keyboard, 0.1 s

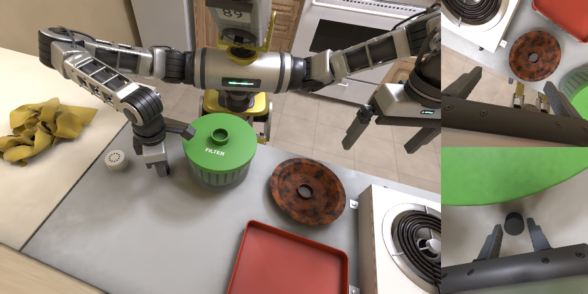R -147 520 337, 0 100 0, 24 0 -97, 44. L 310 336 270, 0 100 0, -100 0 6, 110. Base. Camera 1415, 2 79 61, 100 -2 0

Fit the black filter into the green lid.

-
